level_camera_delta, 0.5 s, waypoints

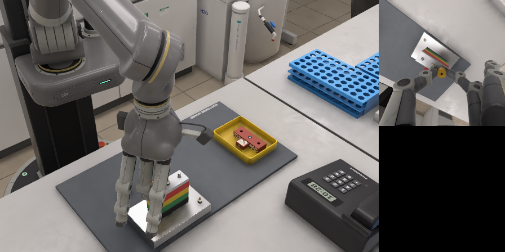R -52 638 586, 0 100 0, -30 0 -95, 19, tips 0 -22 175, 30 106 172, 0 20 178, -30 96 176. Base. Camera 769, 1 65 76, 100 -2 0

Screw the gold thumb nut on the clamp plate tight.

R499501500500469500510t500496500i500504497m500506500r500505497 B500500500
